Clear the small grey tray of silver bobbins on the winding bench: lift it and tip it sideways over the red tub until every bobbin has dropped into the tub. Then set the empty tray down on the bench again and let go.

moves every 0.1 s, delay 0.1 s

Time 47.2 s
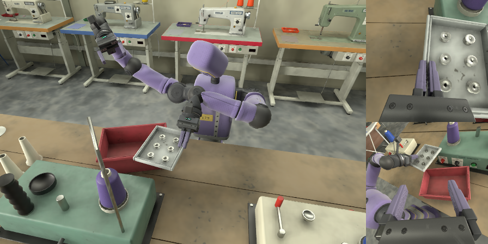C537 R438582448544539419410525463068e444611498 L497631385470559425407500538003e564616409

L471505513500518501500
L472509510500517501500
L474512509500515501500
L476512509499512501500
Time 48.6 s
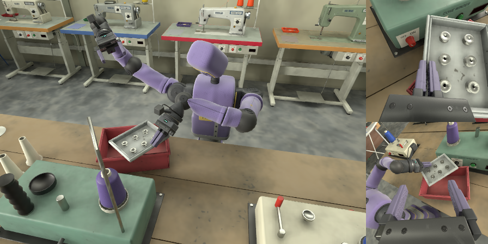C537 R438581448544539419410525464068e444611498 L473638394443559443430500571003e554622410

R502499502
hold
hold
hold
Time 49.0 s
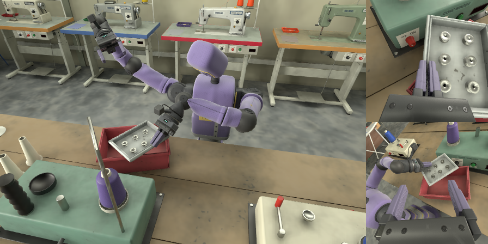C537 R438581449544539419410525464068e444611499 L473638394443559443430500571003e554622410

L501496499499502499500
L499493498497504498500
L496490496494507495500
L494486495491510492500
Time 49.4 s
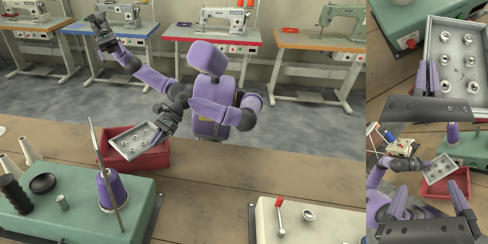C537 R438581449544539419410525464068e444611499 L473636393442559444433505574003e554621410

L492483494489514490500
L490481493487516490500
L488480494486516490500
L487480497485516491500
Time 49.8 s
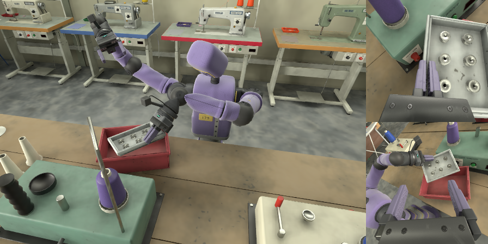C537 R438581449544539419410525464068e444611499 L468629389440559446453528583003e551617413

L487481499484517492500
L487482501483517492500
L487482503483516493500
L487483505483516494500
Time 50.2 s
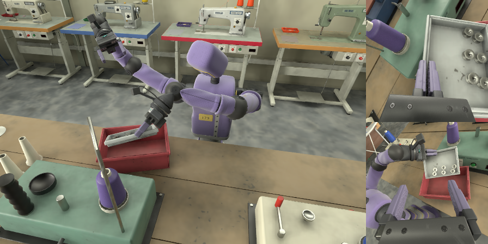C537 R438581449544539419410525464068e444611499 L461621389434555448480554582003e547613417

L488484507483516494500
L488485510482516495500
L489485512481516495500
L490487513482516495500
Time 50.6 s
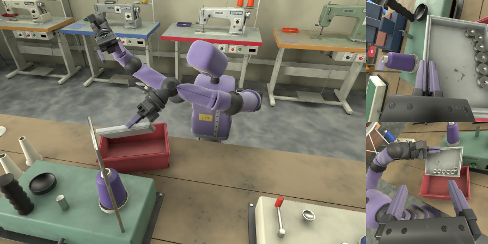C537 R438581449544539419410525464068e444611499 L455615392427548451505575566003e543611420

L491488515482516496500
L492489516481515496500
L493491518481514497500
L494493520481515497500
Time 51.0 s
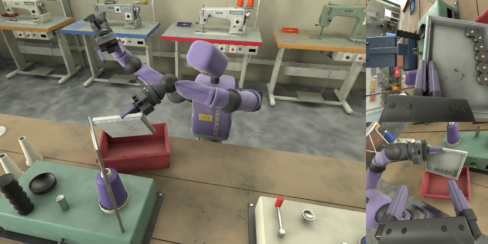C537 R438581449544539419410525464068e444611499 L450610398419540456523589538003e542610422

L497495520480515498500
L499496520480514499500
L500498520481513499500
L501499520482512500500
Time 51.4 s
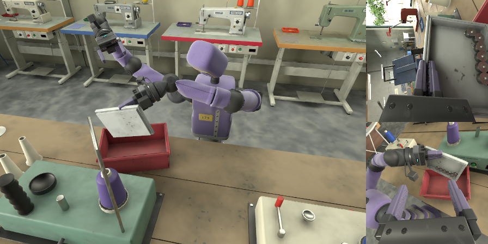C537 R438581449544539419410525464068e444611499 L448608406412530464531595503003e544609421

R502500501 L503500519482511500500
L504500518483510501500
L504500517484508501500
L504502516485507501500
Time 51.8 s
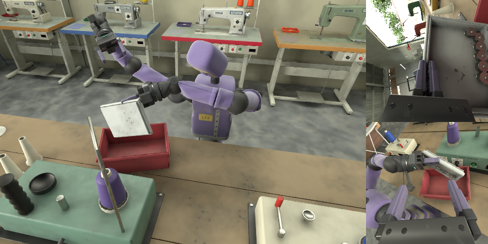C537 R438581449544539419410525464068e444611499 L448608414406521472528592473003e547609419

L505503516484506502500
L506503516484505503500
L506504515483503503500
L505506515483502504500
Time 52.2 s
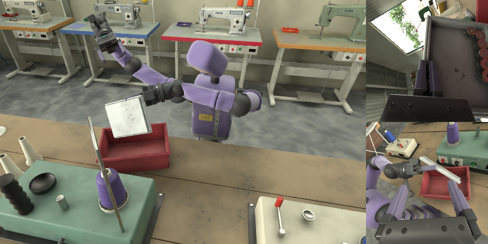C537 R438581449544539419410525464068e444611499 L450609421404511476523583449003e549610417

L504507514485502504500
L504506511488501503500
L504503508492501502500
L503502506495501502500
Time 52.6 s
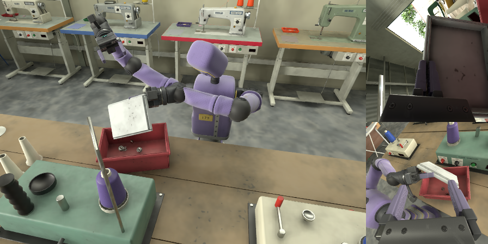C537 R438581449544539419410525464068e444611499 L451612426403501476518571432003e549614415

L502501503497500501500
hold
hold
L503496500503500499500
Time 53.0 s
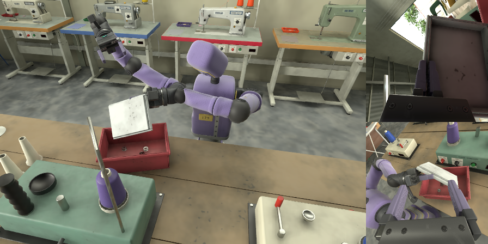C537 R438581449544539419410525464068e444611499 L451613426403500476517569430003e549615415

L505493498506499498500
L508488495512498497500
L512484491518498497500
L518483486521496497500
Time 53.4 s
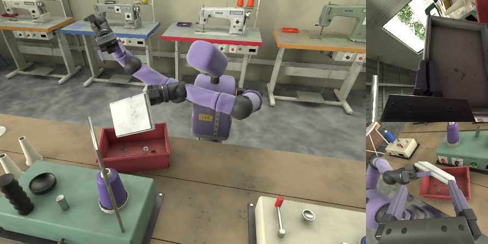C537 R438581449544539419410525464068e444611499 L454610424403507475521578441003e551612415

L524483482523493496500
L528486479524490497500e520487500
L531491477524487499500
L533495475523485500500
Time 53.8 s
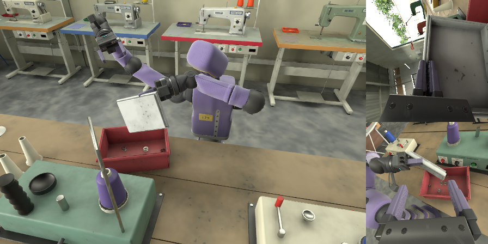C537 R438581449544539419410525464068e444611499 L464603416407522469530592475003e559606415

L535497474522483501500
L537499474521482502500
L538501474521482502500
L539503474521482503500
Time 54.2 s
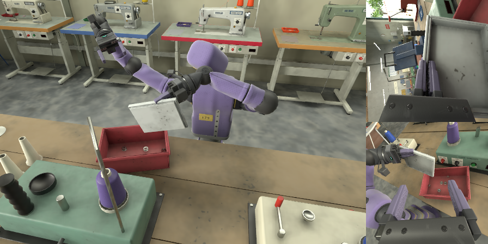C537 R438581449544539419410525464068e444611499 L480603404416533456529594515003e570605413

L539504475520481505500
L539506476519480506500
L538507478518479506500
L537509480517479507500
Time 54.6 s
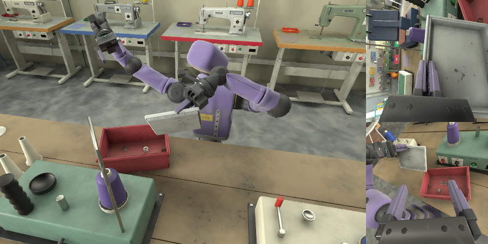C537 R438581449544539419410525464068e444611499 L496605393427542445513586549003e580607412

L536511481517479508500e519505501
L534513483516478508500
L532515485515478508500
L529516486515478509500
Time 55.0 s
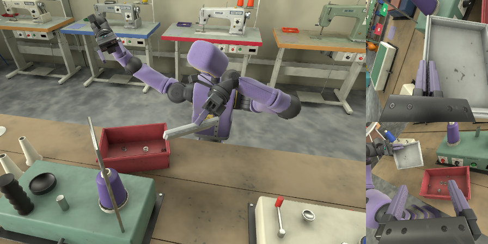C537 R438581449544539419410525464068e444611499 L511610386441549436484571569003e589610412

L526516487514478510500
L522515489513477510500
L519514491512477511500
L515514493510477512500
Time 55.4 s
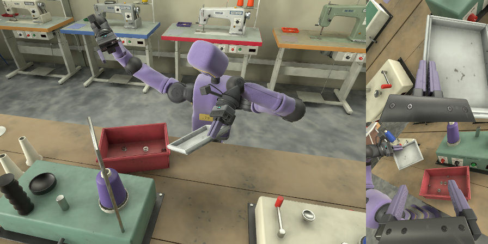C537 R438581448544539419410525464068e444611498 L521617380456555429450551570003e594613412

L511515493509477512500
L507518494508477513500
L503521495507477513500
L498526495506478513500
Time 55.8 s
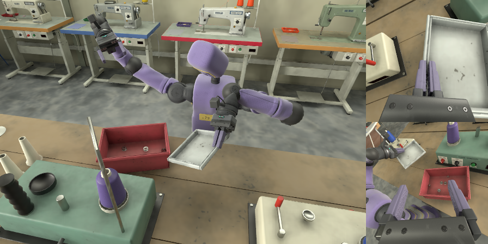C537 R438581449544539419410525464068e444611499 L525625376471558424420529552003e593615411

L494531495504478513500
L490536495503479513500e478515491
L488540496502481512500e476519491
L489542498502485510500e478521493
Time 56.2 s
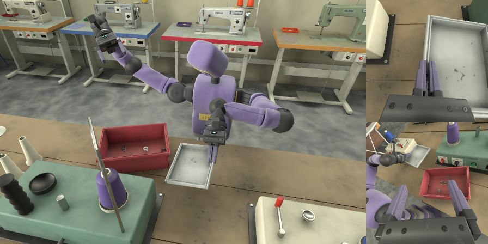C537 R438581449544539419410525464068e444611499 L521640373486559420403510524003e585620407

L491541499501489507500
L495536499500494505500
L498532500500497503500
L500527502
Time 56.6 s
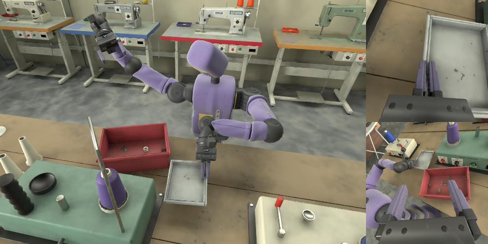C537 R438581448544539419410525464068e444611499 L518658372493558419400500509003e577630405

L501522502
L501516501
L501511501
L501506501
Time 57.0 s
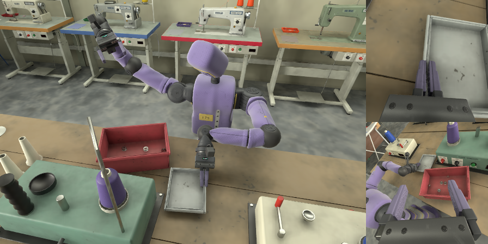C537 R438581449544539419410525464068e444611499 L517667372493559419400500509003e577636405

L501503501
hold
hold
hold
L502500501501500500519
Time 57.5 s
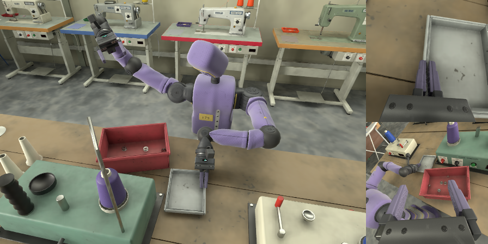C537 R438581449544539419410525464068e444611499 L517668372493558419400499509003e577637405

hold
hold
hold
L501497501
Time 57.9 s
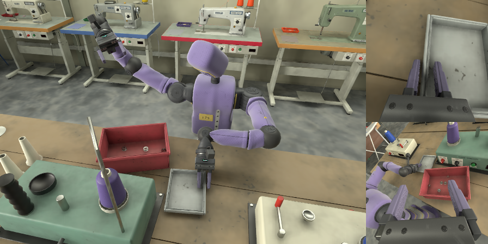C537 R438581448544539419410525464068e444611499 L518669372493559420400499509022e577637405

L501493502
L501486506499500500517
L502477510
L503469516500500500540e498477501
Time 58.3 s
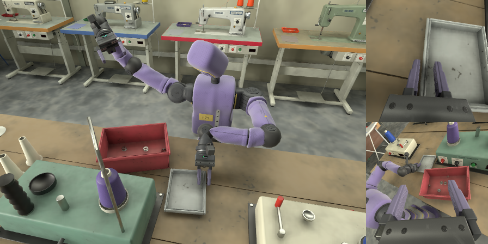C537 R438581448544539419410525464068e444611499 L518664374493559419400500509028e577635405

L503463523500500500533e497463503
L503461527e495456508
L503463528e496457511
L503471523e497465512
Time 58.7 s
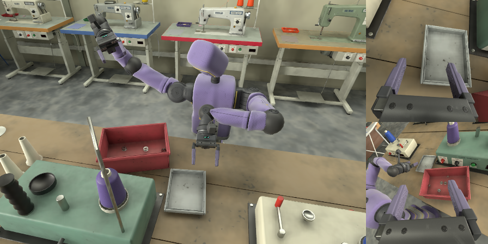C537 R438581449544539419410525464068e444611499 L518648384492558419400500509068e576621406

L503480516e498473511
L503489509e498483508
L502495504
hold
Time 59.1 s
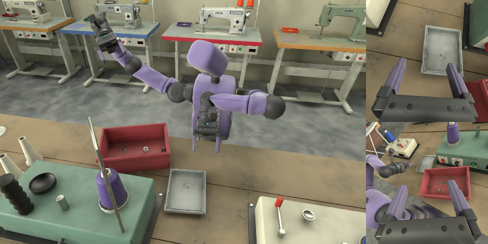C537 R438581449544539419410525464068e444611499 L519641390493558419400500509068e576609411

hold
hold
hold
hold
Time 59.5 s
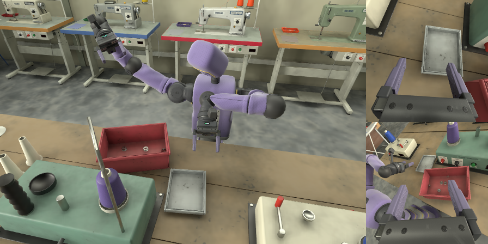C537 R438581449544539419410525464068e444611499 L519641390493559419400500509068e576608411

hold
hold
hold
hold
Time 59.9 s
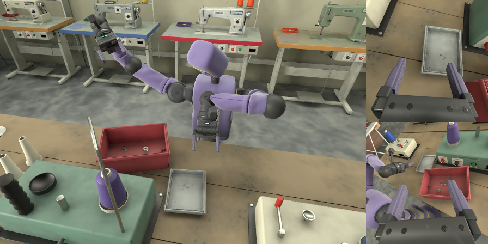C537 R438581449544539419410525464068e444611499 L519641390493559419400500509068e576608411

done
